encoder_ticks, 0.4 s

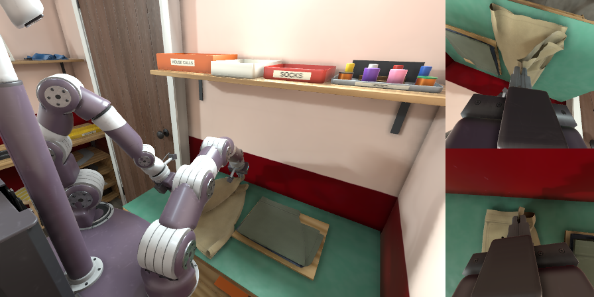R joints -14 60 10 56 -1 18 1, 712 -23 100, 58 14 -80, 24 -97 0, 4. L joints -34 -17 31 135 -5 3 -140, 309 22 196, 39 -26 -88, 6 96 -26, 3. Torso joints 688. Base. Camera -146 -471 717, 75 50 -43, 56 -83 1
1885,2734,2157,2685,2039,2248,2060,4,1657,1849,2406,3584,1986,2081,450,3,688,0,0,2048

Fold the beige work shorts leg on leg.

1885,2734,2157,2685,2038,2248,2060,6,1658,1856,2395,3590,2005,2078,430,5,688,0,0,2048
